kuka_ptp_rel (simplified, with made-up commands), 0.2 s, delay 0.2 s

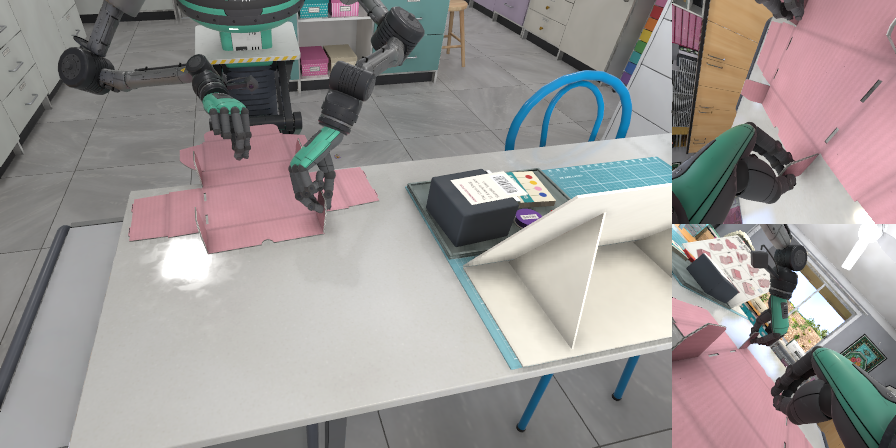R joints 26 40 -54 129 -26 -55 51, 492 -43 820, 62 3 -78, 71 39 58, 0, tips 15 41 124, 24 50 125, 6 50 125, -9 41 61, -21 40 55. L joints 69 28 -58 74 68 -60 -63, 663 94 799, 45 17 -88, -7 99 15, 0, tips 15 -37 125, 24 -53 126, 6 -51 125, -10 -40 66, -21 -39 59. Torso joints 190. Base. Camera 1272 -10 1284, -74 16 -65, 20 98 2

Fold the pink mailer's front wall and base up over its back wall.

R: PTP_REL {A1 2.42, A2 -1.35, A3 0.75, A4 -4.92, A5 2.70, A6 3.41, A7 -0.56}
R: GRIP(0.3)
L: PTP_REL {A1 1.96, A2 -3.52, A3 0.37, A4 -7.22, A5 1.17, A6 0.29, A7 -3.97}
L: GRIP(0.0)
L: SET_thumb({thumb_x -0.5, thumb_y 0.7, thumb_z 1.1})
L: SET_index({index_x -0.9, index_y 1.3, index_z -0.2})
L: SET_ring({ring_x 0.0, ring_y 0.0, ring_z -2.4})
L: SET_little({little_x 0.0, little_y -1.0, little_z -1.2})
